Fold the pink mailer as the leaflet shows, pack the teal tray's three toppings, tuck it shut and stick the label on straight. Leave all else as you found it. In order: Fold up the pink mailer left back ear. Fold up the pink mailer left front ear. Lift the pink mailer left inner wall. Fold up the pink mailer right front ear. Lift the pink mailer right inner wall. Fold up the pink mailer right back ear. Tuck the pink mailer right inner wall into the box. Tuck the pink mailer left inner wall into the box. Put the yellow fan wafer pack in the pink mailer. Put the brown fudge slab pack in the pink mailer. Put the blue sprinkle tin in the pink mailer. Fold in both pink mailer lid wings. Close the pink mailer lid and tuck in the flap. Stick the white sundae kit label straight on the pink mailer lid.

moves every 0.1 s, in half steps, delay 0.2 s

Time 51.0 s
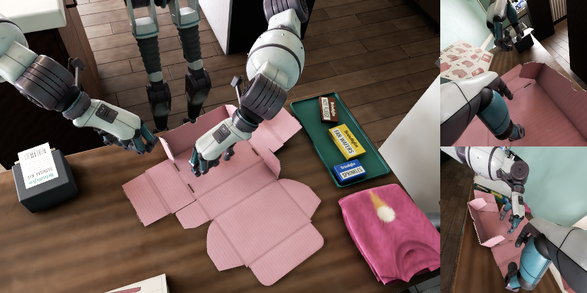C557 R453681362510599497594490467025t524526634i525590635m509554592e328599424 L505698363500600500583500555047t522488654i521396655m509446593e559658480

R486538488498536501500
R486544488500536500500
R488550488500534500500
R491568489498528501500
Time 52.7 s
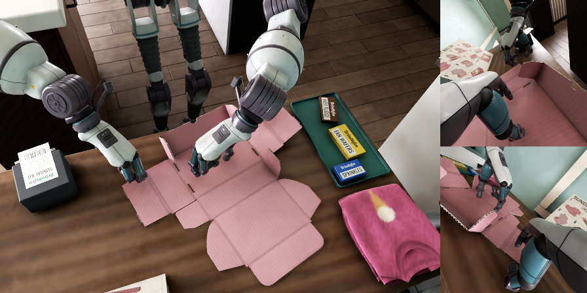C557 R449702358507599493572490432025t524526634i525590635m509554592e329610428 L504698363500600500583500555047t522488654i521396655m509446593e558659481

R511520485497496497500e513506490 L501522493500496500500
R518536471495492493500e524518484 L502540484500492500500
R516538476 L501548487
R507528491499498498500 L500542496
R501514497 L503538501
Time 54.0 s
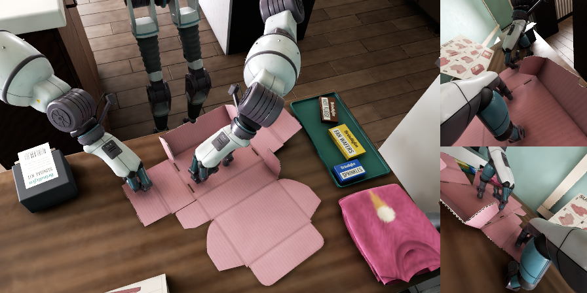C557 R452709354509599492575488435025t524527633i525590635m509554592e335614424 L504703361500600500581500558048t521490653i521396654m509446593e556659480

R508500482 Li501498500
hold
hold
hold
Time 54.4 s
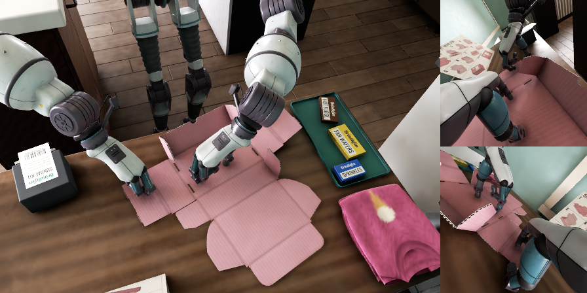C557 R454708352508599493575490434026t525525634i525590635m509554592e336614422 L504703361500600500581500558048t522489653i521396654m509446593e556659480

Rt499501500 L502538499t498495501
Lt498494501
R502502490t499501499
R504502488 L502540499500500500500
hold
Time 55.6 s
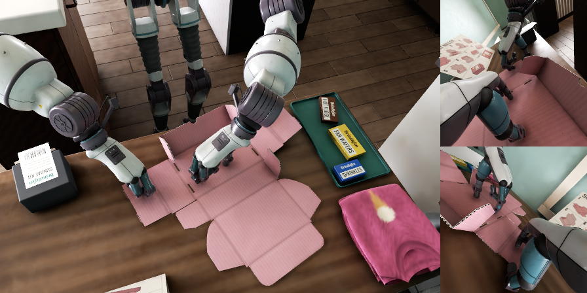C557 R454708351508599493575489434026t525526634i525590635m509554592e337614422 L504703361500600500581500559048t522489654i522396654m509446593e556659480

hold
hold
R505498491494500492500t499503499 L502542499500500500500t497492500
R505490491486500486500 L502544499t497491500
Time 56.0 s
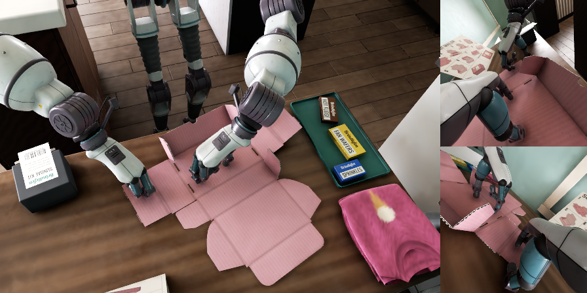C557 R454708351508599493575489434026t525525634i525590635m509554592e337614422 L504703361499600499581501559048t522489653i521396655m509446593e556660480

R504484494479498487500t499503498 Li500499500
R508476494474498489500 L500544500501502502500
R511474495475498493500t499504498
R511476495479498496500 Li501499500
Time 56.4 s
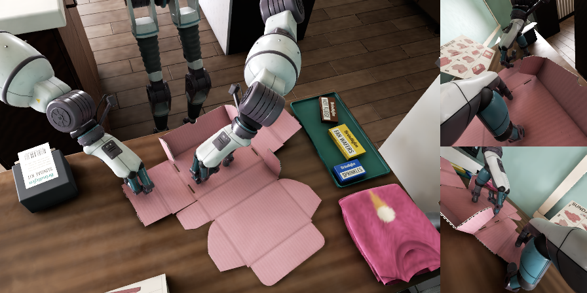C557 R455704350516596479574474438026t524526634i525590635m509554592e332617428 L505703361500600499581501559048t521489653i520395655m509446593e556660480

R511476495481498495500
R509478501481498497500t501499501 Li502499500
R512472504484498502500 L501544502
R516468506485500506500 Li502500500
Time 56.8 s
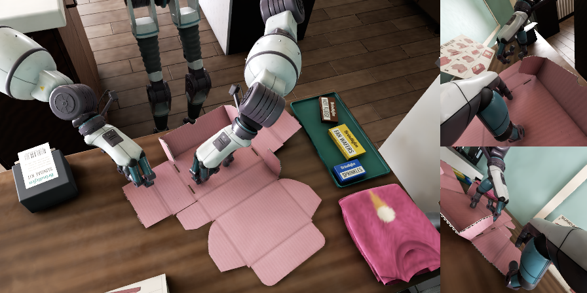C557 R457698350520592465574463444023t524529632i525590635m509554592e330621433 L505703361500600500581500559048t521488653i520395654m509446593e556659480

R520468507486500508500t500499500 Lt497491501
R521470509489498509500t500499500
R524468510493498505500 Li502501501
R527470513 L501544502t497492500
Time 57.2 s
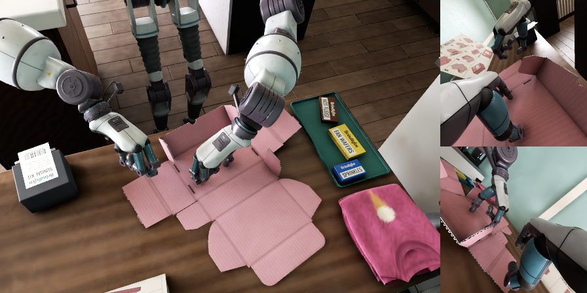C557 R460690353515588456576461448024t524527633i525590635m509554592e330623434 L505703361500600500581500559047t521488653i521395654m509446593e556659480

R530474514e508494488
R530474514
R535478516504502505500 Li503502500
R543486521508504510500
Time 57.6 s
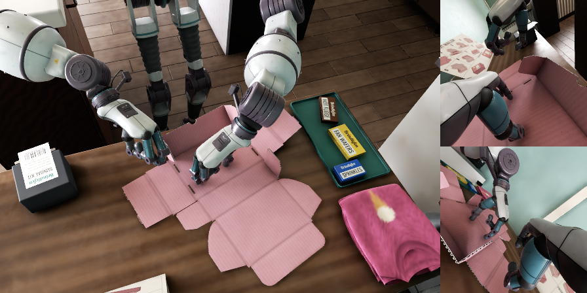C557 R466682356515588455576461449025t524527633i525590635m509554592e331622432 L505703361500600500581500559047t522488654i521395655m509446593e556659480

R548486521509504511500
R549488523511504511500
R547496524511504511500 Lt498492500
R547506524511502511500 Li502503501
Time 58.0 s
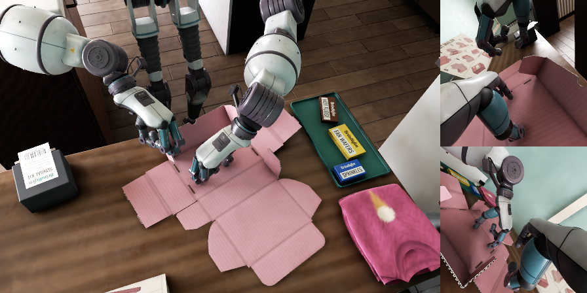C557 R475679362507591460577469445025t524527633i525590635m509554592e339625427 L505703361500600500580500559047t522488653i522395654m509446593e556659480

R549510523509504511500
R545510520508504510500e552524474
R529508512505502507500
Lt499492500
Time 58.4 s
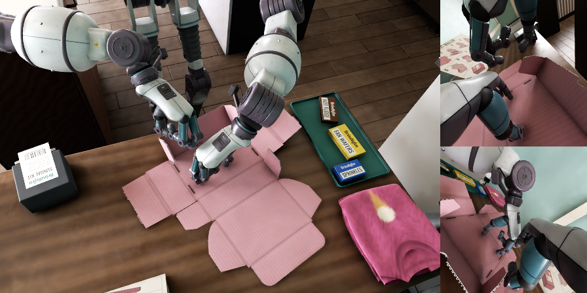C557 R484680369500594466578479441025t524527633i525590635m509554592e350631421 L505703361500600500581500559047t522488653i522395654m509446593e556659480

hold
R494504490502500499500 Li501504501
R461504469504500494500
R423506450509500490500 Lt499492499
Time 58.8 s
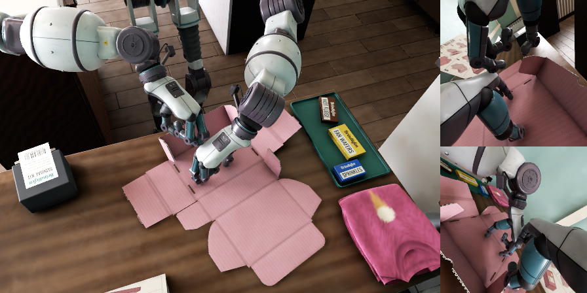C557 R485680369498594466578480441025t524527633i525590635m509554592e351631421 L505703361500600500581500559047t522488653i522395655m509446593e556659480

R398514458512500488500 Li501504500
R397522476515498489500
R416504481517488495500 Lt499492500
R441476477519476499500
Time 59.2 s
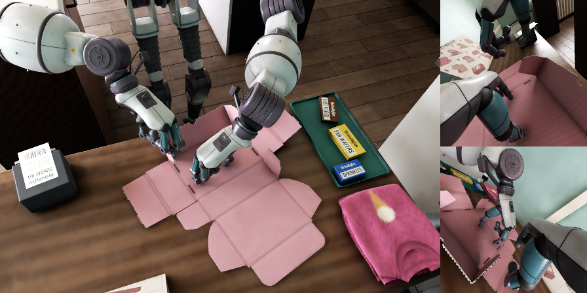C557 R466682363505596473577479439025t524527633i525590635m509554592e334619427 L505703361499600499581501559048t522489653i521396655m509446593e556659480

R464458470517468499500
R474454468515468500500 Lt500491501
R483454464516466502500
R490458461514464503500 Lt500491501
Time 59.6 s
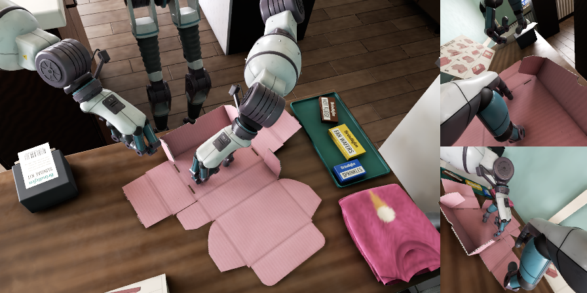C557 R456674359509598485588485454025t524527633i525590635m509554592e327603427 L505703361499600499581501559048t522489653i521396655m509446593e556659480

R506466458512462502500
R521476457512462502500e545510457 Li501504500
R538488452507460501500e565522447
R552500448504460500500
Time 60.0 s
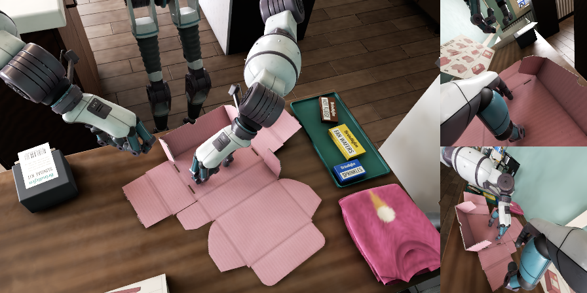C557 R456666352510599496597489478025t524527633i525590635m509554592e333601420 L504703361500600500581500559048t522489653i521396655m509446593e556659480

R559506445503462501500 Lt501491500
R560510447501462502500
R562510446501462502500
R562510446501462502500 Lt501490500
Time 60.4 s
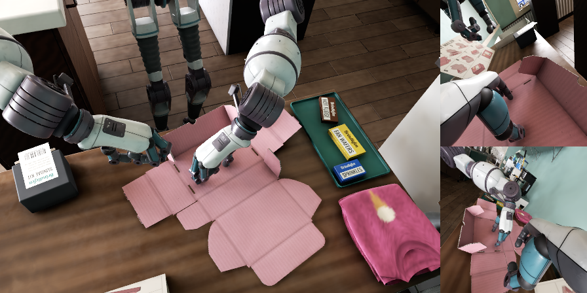C557 R468666342511599500599489507025t524527633i525590635m509554592e351609409 L504703361500600500581500559048t522489653i521396654m509446593e556659480

R562512446501462502500
R562520446501464502500e623502451
R558544452501468502500
R548572458499474503500
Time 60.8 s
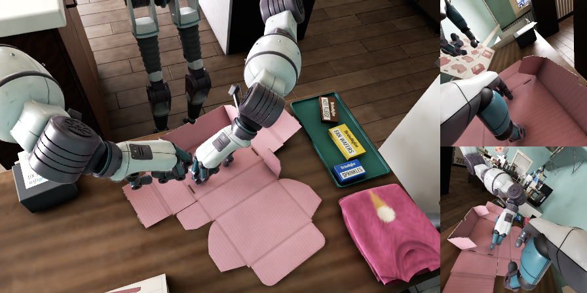C557 R481668332511599504593489535025t524527633i525590635m509554592e376613398 L505703361500600500581500559048t522489653i521395654m509446593e556659480

R532600472499484503500
R516612482 Li501505501
R504620490e541538509
R499616492e537534511 Lt501490500
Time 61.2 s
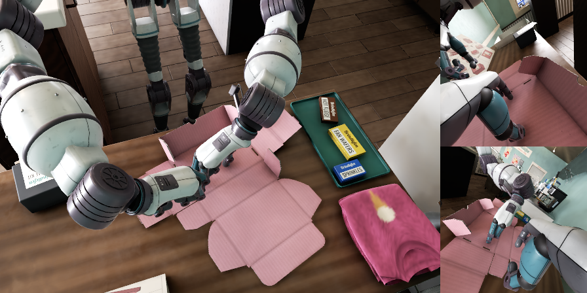C557 R488685327510599506588489547025t524527633i525590635m509554592e397619395 L505703361500600500581500558048t523488653i521395654m509446593e556659480

R500582494
Li501505500
hold
R498508496
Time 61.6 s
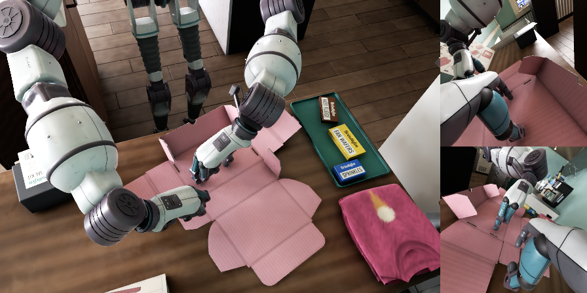C557 R488701327510599505588489547025t524527633i525590635m509554592e403623396 L505703361500600500581500558047t523489653i522396655m509446593e556659480

R498508496 Lt501490500
R498472496500502500500
R496428500500506500500 L502544504499500503500t502490500i501506500
R483428507500516500500
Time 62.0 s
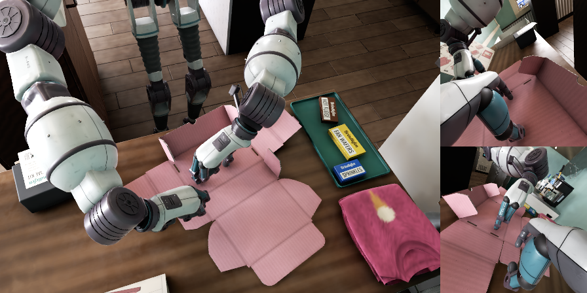C557 R488699327509599505588490546025t524527633i525590635m509554592e400623396 L505703361500600500581500558048t523489653i521395655m509446593e556659480

R469460519502528499500e397490517
R461492527502536499500e388498527
R459504526502538499500
R461510525501538497500
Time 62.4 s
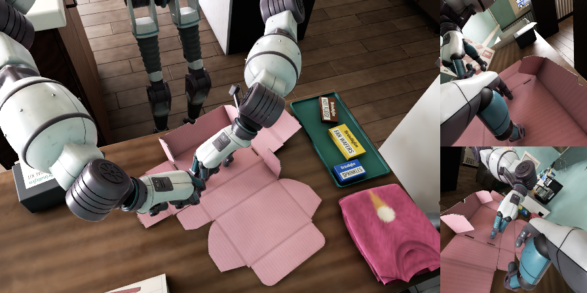C557 R482687331509600502595491529025t524527633i525590635m509554592e380620399 L505703361500600500581500558048t522489653i521395654m509446593e556659480

R461512527501538497500
R461512527501536497500
R461512527501536497500
R461512525502538499500
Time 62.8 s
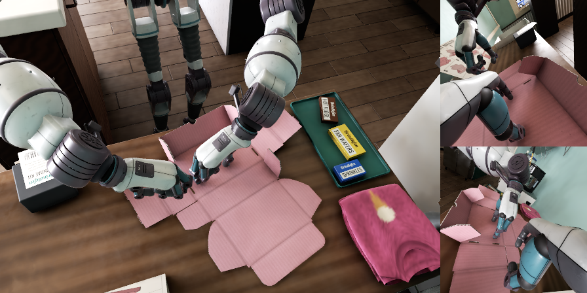C557 R474688337510600499600490502025t524527633i525590635m509554592e361619407 L505703361500600500581500558048t523489653i521395654m509446593e556659480

R461512525502538499500
R461512527501536497500e433470532 Li501507500
R461512527499536498500e440468532
R461510527500538500500
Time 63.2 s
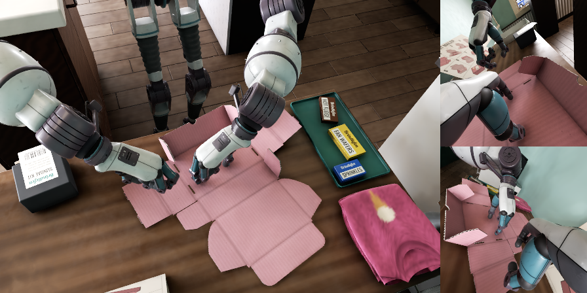C557 R465690344510599497596490474025t524527633i525590635m509554592e346614415 L505703361500600500581500558048t523489653i521396654m509446593e556659480

R463510526502538499500
R462516529502536499500 L502544504
R462518524500536500500 Li501507501
R469544519500530500500
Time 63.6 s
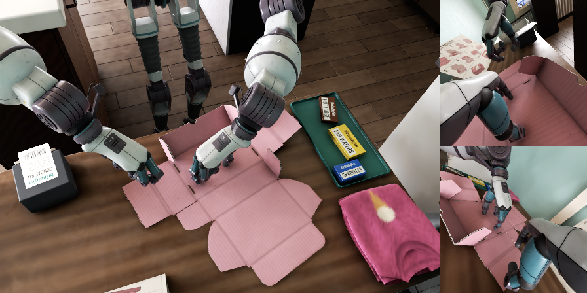C557 R457691351509599494585489449025t524527633i525590635m509554592e335609422 L505703361500600500581500558048t523489653i521396654m509446593e556659480

R481570512500522500500
R491562504501512502500
R497530497
Lt503489501
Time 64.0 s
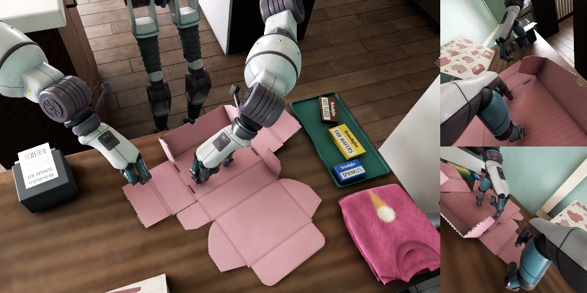C557 R452701355508599493575489435025t524527633i525590635m509554592e332613427 L505703361500600499581501558047t522489653i521396655m509446593e556659480

R500506496502500499500 Li501507500
hold
R502506495
Lt502489500
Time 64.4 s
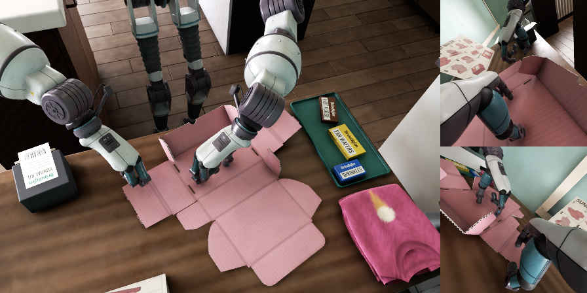C557 R451701354508599493575489435025t524527633i525590635m509554592e332614427 L505703361500600500581500558047t523489654i521396655m509446593e556659480

Li501506499
hold
R501506497 Lt502489499
hold
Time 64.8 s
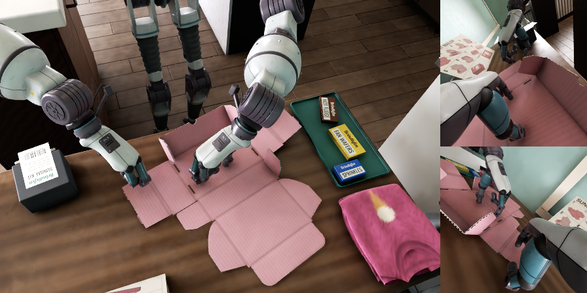C557 R451701354508599493575489435025t524527633i525590635m509554592e332614427 L505703361501600500581500558047t523488654i522396654m509446593e556659479

hold
R502506495 Li501506501
hold
R501512493500500500500
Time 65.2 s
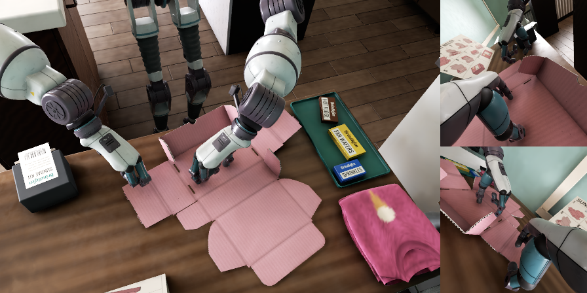C557 R452701355508599493575489435025t524527633i525590635m509554592e332614427 L505703361500600500581500558047t523489653i522396654m509446593e556659480

R503530486497498497500
R505542481496498495500
R505538485498498496500
R502526490
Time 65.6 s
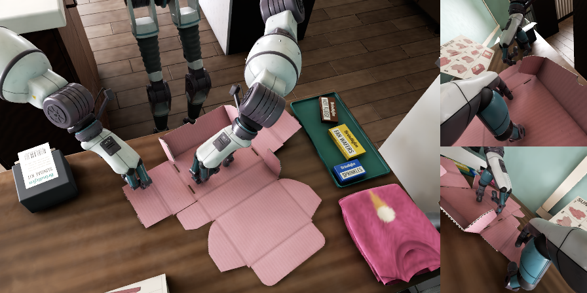C557 R452706353510599491575487436025t524527633i525590635m509554592e333617427 L505703361500600499581500558047t523488653i522396654m509446593e556659480

hold
R500508496
Lt502489501
hold
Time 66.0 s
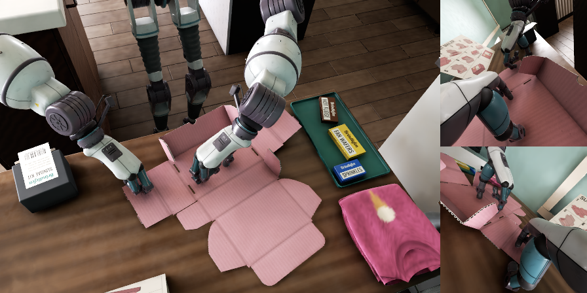C557 R452709352511599491576486436025t524527633i525590635m509554592e334618427 L505703361500600499581500558047t523488653i522396655m509446593e556659480

R501508493 Li500506501
R505508487501500502500 L499546503500500500500
R510506483503500503500 L499548503502500499500t503489500
R511506480503500503500 Li501505500
R509506481503500503500
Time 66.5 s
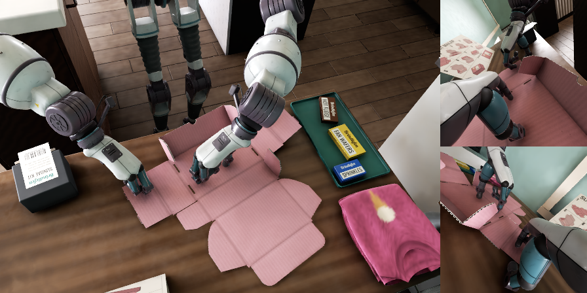C557 R453709352510599491576487436025t524527633i525590635m509554592e336618426 L504703361500600499581500558047t522489654i521397655m509446593e556659480

hold
Lt503489499i501504500
hold
Rt499500500
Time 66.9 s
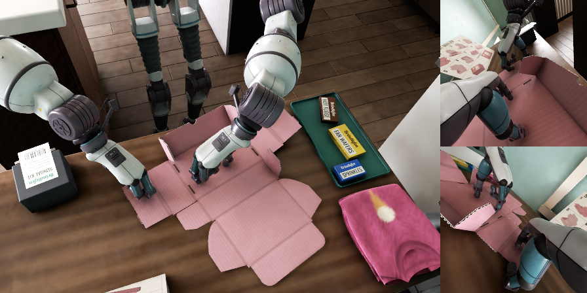C557 R454709350508599493576489436025t525526633i525590635m509554592e337619424 L504703361500600500581500558047t523489654i521397655m509446593e556659479

R503506492 Li501504500
Lt503488500
R502506490 Li501503501
Rt498501500
hold
Rt498502500 Lt503488500
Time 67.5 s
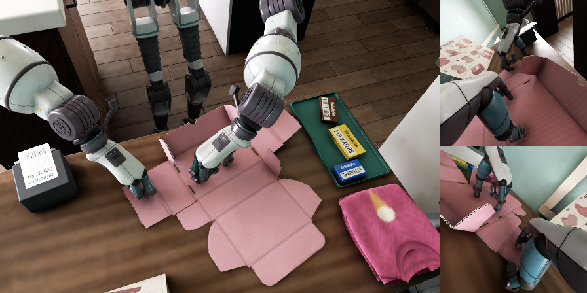C557 R454709349508599493576489436026t525525634i525590635m509554592e337619424 L505703361500600499581500558047t523489653i521396654m509446593e556659480

Rt498502499
R503506492497500497500
R502500490492500490500t498503499 Lt503488500
R502492490486498486500t498503499
R505482491477498486500
